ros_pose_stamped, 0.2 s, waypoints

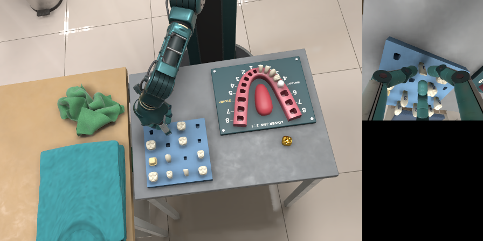R 474 -133 63, 9 18 -98, -6 98 18, 22, tips 0 -20 153, 16 9 153, -16 9 152. Base. Camera 868 64 1110, -36 -13 -92, -3 99 -12
pose: {position: {x: 0.4743, y: -0.1328, z: 0.0629}, orientation: {x: -0.026, y: 0.995, z: 0.089, w: 0.047}}
gripper: {position: 0.0216}
thumb: {thumb_x: 0.0000, thumb_y: -0.0196, thumb_z: 0.1525}
index: {index_x: 0.0164, index_y: 0.0094, index_z: 0.1525}
middle: {middle_x: -0.0163, middle_y: 0.0094, middle_z: 0.1521}
base: {forward: 0.0000, left: 0.0000, turn_left: 0.000}

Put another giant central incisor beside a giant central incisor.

pose: {position: {x: 0.4752, y: -0.1324, z: 0.0494}, orientation: {x: -0.032, y: 0.994, z: 0.091, w: 0.052}}
gripper: {position: 0.0000}
thumb: {thumb_x: 0.0000, thumb_y: -0.0113, thumb_z: 0.1526}
index: {index_x: 0.0089, index_y: 0.0050, index_z: 0.1527}
middle: {middle_x: -0.0103, middle_y: 0.0063, middle_z: 0.1522}
base: {forward: 0.0009, left: 0.0000, turn_left: 0.000}
